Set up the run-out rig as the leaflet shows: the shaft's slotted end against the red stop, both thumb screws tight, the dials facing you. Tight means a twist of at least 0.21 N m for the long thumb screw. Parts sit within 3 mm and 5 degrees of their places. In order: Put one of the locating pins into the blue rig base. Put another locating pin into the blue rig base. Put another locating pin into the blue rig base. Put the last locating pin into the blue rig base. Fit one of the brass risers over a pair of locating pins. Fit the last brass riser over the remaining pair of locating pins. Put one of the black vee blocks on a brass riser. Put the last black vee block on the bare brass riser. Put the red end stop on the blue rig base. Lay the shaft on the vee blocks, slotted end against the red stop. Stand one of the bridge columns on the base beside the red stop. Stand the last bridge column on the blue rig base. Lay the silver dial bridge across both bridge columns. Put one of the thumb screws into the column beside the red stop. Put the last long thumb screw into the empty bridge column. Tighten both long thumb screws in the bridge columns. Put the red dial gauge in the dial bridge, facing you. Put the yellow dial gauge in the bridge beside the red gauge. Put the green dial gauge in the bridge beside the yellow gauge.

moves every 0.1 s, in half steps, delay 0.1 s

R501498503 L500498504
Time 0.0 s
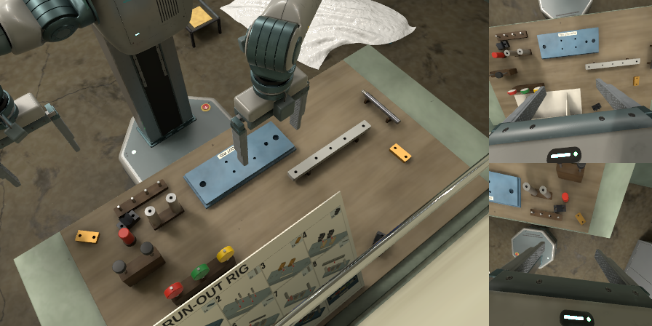C560 R390685355500600500421500438128e309637370 L512674359500600500579500562128e534619441

B504501495
B515502482
B528503467
B538504457
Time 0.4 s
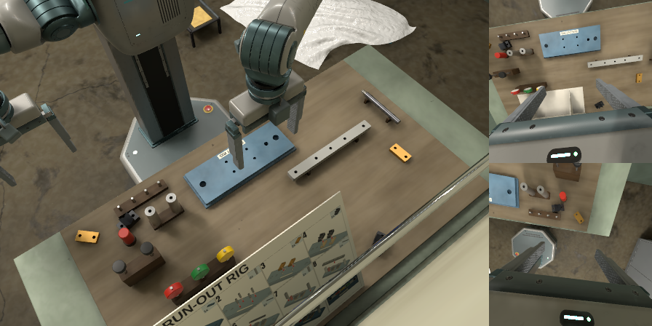C560 R387684353500600500418500443128e307636371 L508673351500600500582500557128e535619430

B541505453
B538504456
B529503466
B515502482
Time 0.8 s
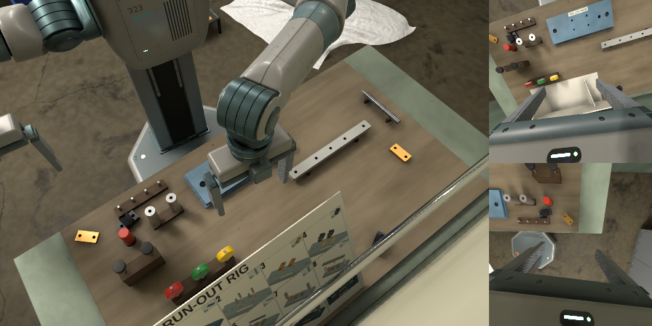C560 R380685344500600501411500454128e303637374 L501675327500600501589500547128e537619404

L498492510
hold
hold
hold
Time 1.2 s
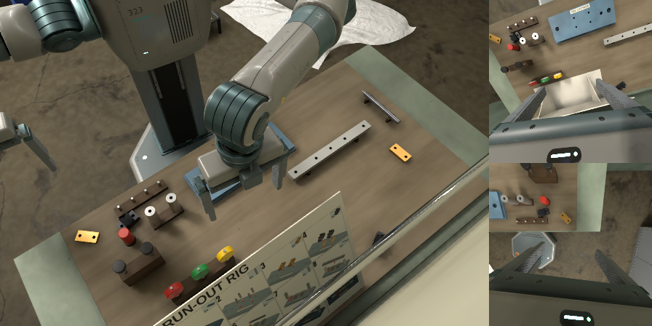C560 R379684346500600500411500454128e302637375 L499673327500600500589500546128e537619403

hold
hold
hold
hold
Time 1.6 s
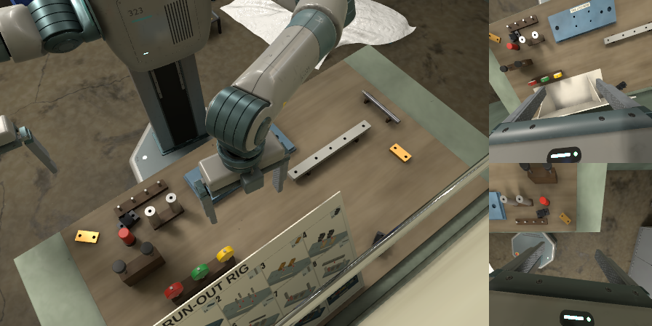C560 R379685344500600500411500454128e303637375 L499674326500600500589500546128e537619402

hold
hold
L501498503500502500500
L502498501500512500500
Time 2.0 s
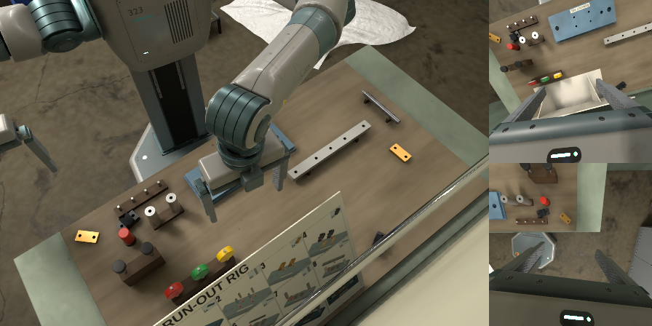C560 R379685344500600500411500454128e303637375 L499674326500600500589500545128e537619402

L504496500500524500500
L508496495503548499500
L511494489504568500500
L511494487504584500500
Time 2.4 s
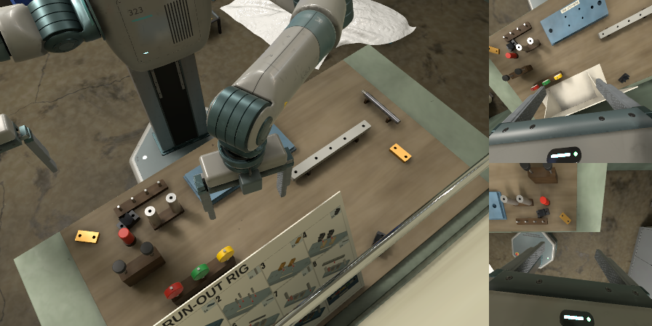C560 R379685345500600500411500454128e303637375 L501673325501600502598499520128e535621401

L512494485504590500500e465510480
L514494486503592497500
L516494487503592497500
L514492486503592497500
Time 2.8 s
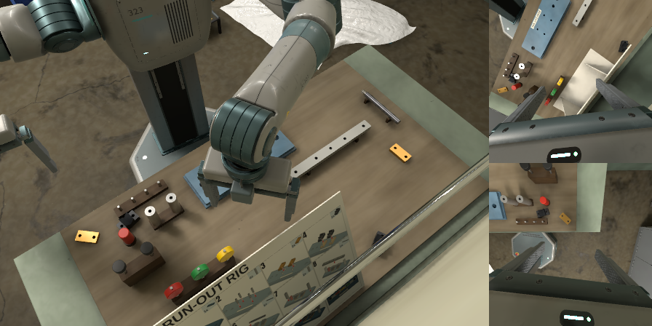C560 R379685345500600500411500454128e303637375 L503672322503600504593499463128e530622398

L516494485505592498500
L515494484505592498500
L515494484503594497500e466502489
L515492484501594496500e472498494
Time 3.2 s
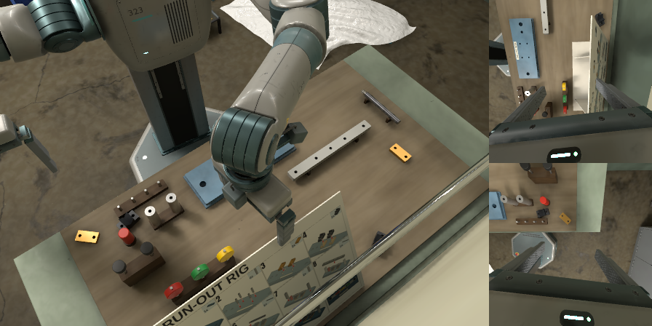C560 R379685344500600500411500454128e303637375 L505672318506600505557500418128e524624395

L515492482498592495500e483498494
L515492482498592495500e489500496
L515494482498592495500
L514494480498592495500
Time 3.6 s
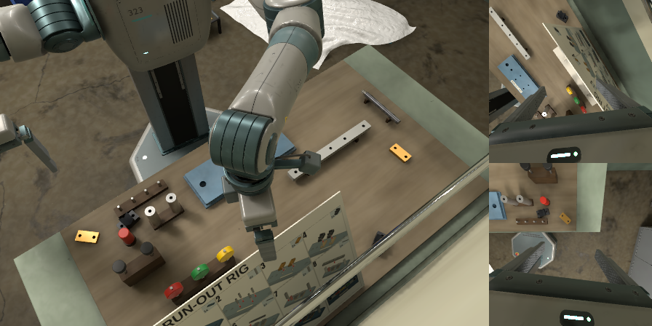C560 R379685345500600500411500454128e303637375 L508671314510599499501499400128e523623395

L513494482498592495500
L512492481498592495500
L513492482498590495500
L512494485498580495500e506500502
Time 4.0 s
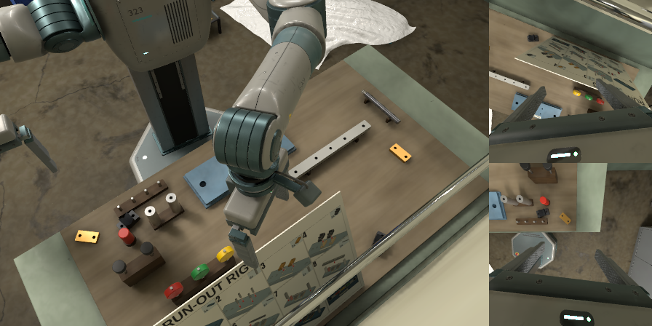C560 R379685345500600500411500454128e303637375 L510670310511599492446499416128e525624396

L509494488498568495500
L505494491497550497500
L504496495499532497500
L503498499500516500500
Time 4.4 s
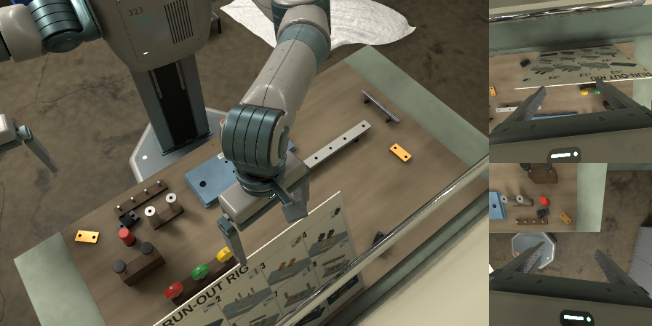C560 R379685345500600500411500454128e303637375 L511669308509599487420500440128e527624396

L501498503
hold
hold
hold
hold
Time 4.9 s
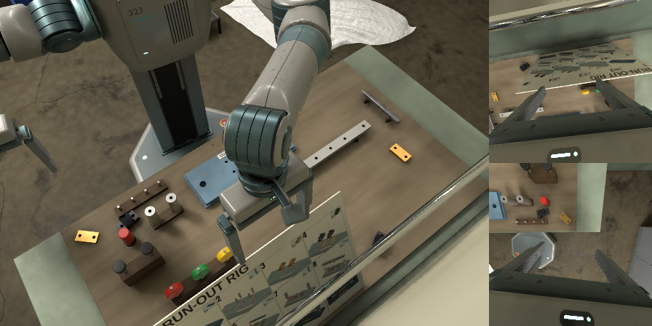C560 R379685345500600500411500454128e303637375 L512669307509599488418500442128e526624396

L502496507
L501496509
hold
hold
hold
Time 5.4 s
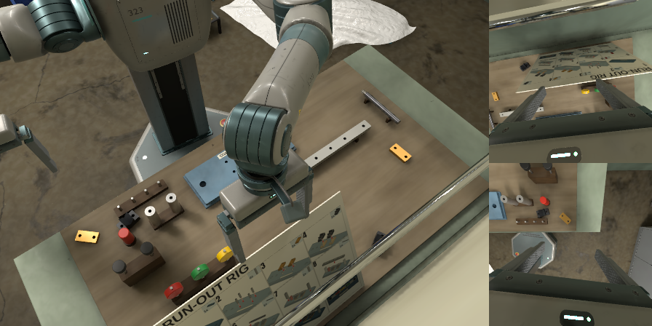C560 R379685345500600500411500454128e303637375 L512669308509599487418500442128e527623397

R507488505500500500460 L510500512500500500460
R517484511500498500460 L522500526502498501460
R543504521500496500460e524480477 L546500548503496503460
R568532530500496500460 L566502568504496506460
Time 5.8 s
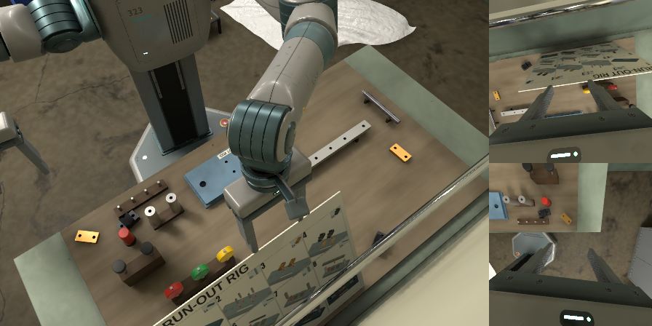C560 R382684346500600500411500453080e304634373 L515669311509599488419500441088e533623399

R586558537500494500460 L582502583506494507460e602500552
R596566541498492499475e563472443 L589504592508494507460e603502561
R599572544498492499500e574472434 L589502596509494505500e599504566
R599572544501492498500e588470431 L589504596509494505500e595510566
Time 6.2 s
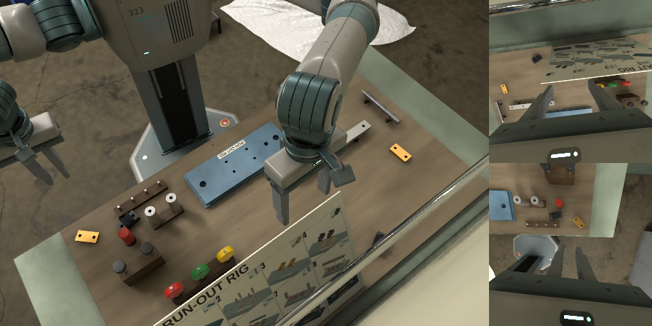C560 R399696352499600500414499450026e315628364 L531670327506600492421499439074e554624411

R599572544501492498500e601466432 L589504596510494506472e586512567
R601572543501492498500e613470430 L592504595510494508500e581514569
R601574543501492498500e625478430 L592510595508494507500e578518570
R601572543501492498500e633488431 L591518593507494505500e573522573
